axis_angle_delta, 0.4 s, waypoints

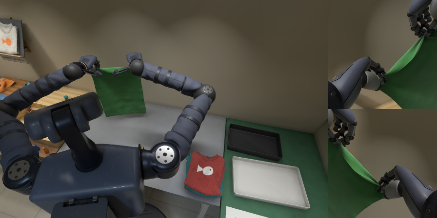R 645 -119 437, 53 -1 -85, 83 21 51, 0, tips 18 44 122, 20 61 127, 4 55 125, -13 50 122, -28 53 109. L 651 79 436, 53 -3 -85, -81 27 -52, 1, tips 17 -44 122, 21 -60 126, 4 -59 126, -13 -52 122, -28 -55 109. Base. Camera -252 -196 1020, 69 -7 -72, -11 -99 -2

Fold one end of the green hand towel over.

right position: 0.0 -0.1 0.0; thumb: 0.0 1.5 -0.7; index: -0.1 -1.7 -0.6; middle: 0.0 -0.4 -0.2; ring: 0.0 0.0 0.0; little: 0.0 0.0 0.0
left position: -0.1 0.1 0.0; gripper: 0.0; thumb: 0.1 -1.2 -0.5; index: 0.0 1.3 -0.5; middle: 0.0 0.6 -0.3; ring: 0.0 0.0 0.0; little: 0.0 0.0 0.0
base: 0.0 0.0 0.0
